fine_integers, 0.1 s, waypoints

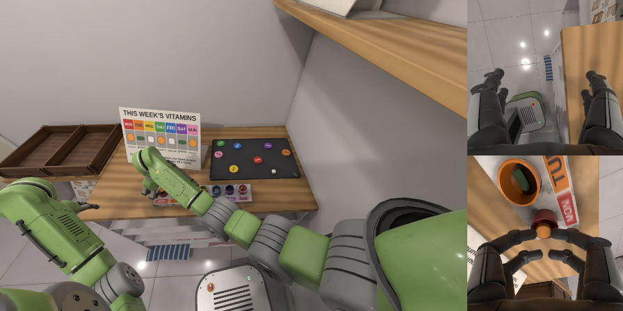R 520 261 55, 15 24 -96, -85 53 0, 18, tips 18 -19 131, 18 16 131, -18 12 130, -18 -12 130. L 383 503 113, 8 27 -96, 96 -29 0, 126, tips 18 74 147, 18 -74 147, -18 -74 147, -18 74 147. Base. Camera 109 -12 699, 64 -13 -76, -19 -98 0
51973,26127,5490,-14023,25216,1986,1838,1840,-1884,13133,1842,1554,13133,-1842,1205,12964,-1842,-1173,13012,38329,50341,11281,-23702,-17644,-3359,12610,1842,7400,14658,1842,-7407,14654,-1842,-7407,14654,-1842,7408,14654,0,0,0

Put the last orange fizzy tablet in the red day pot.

51937,25944,5485,-14026,25217,1979,355,1840,-1685,13036,1842,1250,12979,-1842,1217,12957,-1842,-1122,12934,38316,50327,11279,-23870,-17501,-3358,12610,1842,7401,14657,1842,-7409,14653,-1842,-7409,14653,-1842,7408,14653,14,-1,-2
